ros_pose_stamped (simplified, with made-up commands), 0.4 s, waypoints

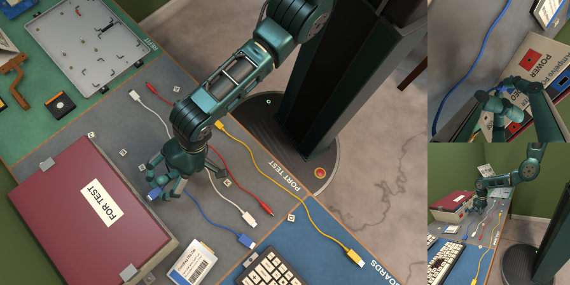R 484 84 842, 71 14 -70, 68 14 72, 27, tips 0 30 106, 15 9 151, -16 9 151. Base. Camera 444 300 1594, -15 -31 -94, -87 50 -3
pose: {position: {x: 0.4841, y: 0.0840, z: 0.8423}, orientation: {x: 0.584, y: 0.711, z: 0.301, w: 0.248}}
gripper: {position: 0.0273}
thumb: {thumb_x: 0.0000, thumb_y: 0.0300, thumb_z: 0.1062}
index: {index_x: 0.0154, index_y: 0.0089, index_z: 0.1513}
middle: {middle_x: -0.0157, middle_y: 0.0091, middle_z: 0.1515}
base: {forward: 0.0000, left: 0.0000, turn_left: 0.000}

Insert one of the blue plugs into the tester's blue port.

pose: {position: {x: 0.4912, y: 0.0859, z: 0.8423}, orientation: {x: 0.582, y: 0.709, z: 0.307, w: 0.254}}
gripper: {position: 0.0126}
thumb: {thumb_x: 0.0000, thumb_y: 0.0299, thumb_z: 0.1063}
index: {index_x: -0.0090, index_y: -0.0048, index_z: 0.1348}
middle: {middle_x: 0.0088, middle_y: -0.0047, middle_z: 0.1349}
